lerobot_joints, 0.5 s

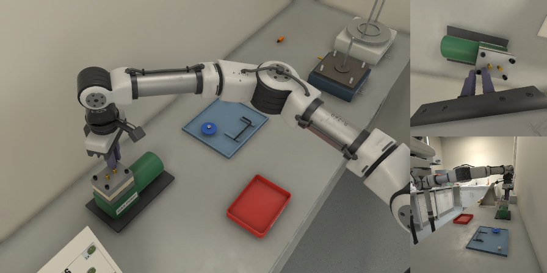R joints 15 97 -88 63 96 -95 -153, 858 186 144, -1 0 -100, -36 93 0, 15. Torso joints 607. Base. Camera 379 533 866, 36 -55 -75, -82 -57 3
{"j1.pos": 14.8, "j2.pos": 97.1, "j3.pos": -88.1, "j4.pos": 62.7, "j5.pos": 95.6, "j6.pos": -95.4, "j7.pos": -153.1, "grip.pos": 13, "t1.pos": 606.7, "forward.pos": 0.0, "left.pos": 0.0, "turn_left.pos": 0.0}

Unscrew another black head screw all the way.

{"j1.pos": 14.8, "j2.pos": 97.6, "j3.pos": -89.1, "j4.pos": 62.6, "j5.pos": 96.5, "j6.pos": -94.7, "j7.pos": -83.1, "grip.pos": 13, "t1.pos": 607.9, "forward.pos": 0.1, "left.pos": 0.0, "turn_left.pos": 0.0}
